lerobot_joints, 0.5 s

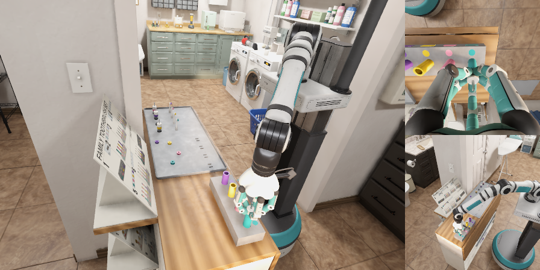R joints -45 66 54 0 60 14, 563 506 113, 0 1 -100, 86 51 0, 17, tips 0 -14 146, 15 -4 146, 10 14 146, -11 15 146, -15 -5 146. Torso joints 814. Base. Camera 902 851 632, -35 -77 -53, -93 37 9
{"j1.pos": -44.9, "j2.pos": 65.7, "j3.pos": 53.8, "j4.pos": 0.4, "j5.pos": 60.0, "j6.pos": 14.4, "grip.pos": 11, "thumb_x.pos": 0.0, "thumb_y.pos": -14.4, "thumb_z.pos": 145.9, "index_x.pos": 14.7, "index_y.pos": -4.4, "index_z.pos": 145.9, "middle_x.pos": 10.5, "middle_y.pos": 14.0, "middle_z.pos": 146.1, "ring_x.pos": -10.8, "ring_y.pos": 14.6, "ring_z.pos": 146.2, "little_x.pos": -15.4, "little_y.pos": -4.6, "little_z.pos": 145.6, "t1.pos": 813.9, "forward.pos": 0.0, "left.pos": 0.0, "turn_left.pos": 0.0}

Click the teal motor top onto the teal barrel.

{"j1.pos": -45.0, "j2.pos": 65.5, "j3.pos": 54.1, "j4.pos": 0.4, "j5.pos": 59.9, "j6.pos": 14.4, "grip.pos": 12, "thumb_x.pos": 0.0, "thumb_y.pos": -15.5, "thumb_z.pos": 146.0, "index_x.pos": 16.1, "index_y.pos": -4.6, "index_z.pos": 146.1, "middle_x.pos": 10.6, "middle_y.pos": 15.2, "middle_z.pos": 146.3, "ring_x.pos": -11.1, "ring_y.pos": 15.8, "ring_z.pos": 146.1, "little_x.pos": -16.8, "little_y.pos": -4.8, "little_z.pos": 145.9, "t1.pos": 813.9, "forward.pos": -0.2, "left.pos": -0.2, "turn_left.pos": 0.0}
